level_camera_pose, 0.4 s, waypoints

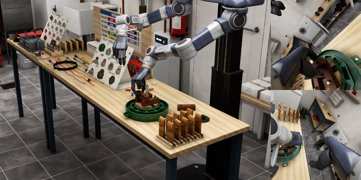R -76 685 2167, 0 100 0, -12 0 -99, 49, tips 15 15 124, 24 79 126, 6 79 125, -10 40 66, -22 39 59. L 17 852 2100, 12 97 -19, 84 0 55, 20, tips 14 -29 124, 24 -64 125, 7 -64 125, -10 -43 56, -22 -42 51. Base. Camera 979, 0 37 93, 100 1 0
R481671792500600500488500401049t500500500i500500500m500500500r500500500l500500500 L504713775512597481584500555020t500500500i500500500m500500500r500500500l500500500 B500500500

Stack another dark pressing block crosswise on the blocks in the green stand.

L504713775512597481584500555019t500501500i500499500m500499500
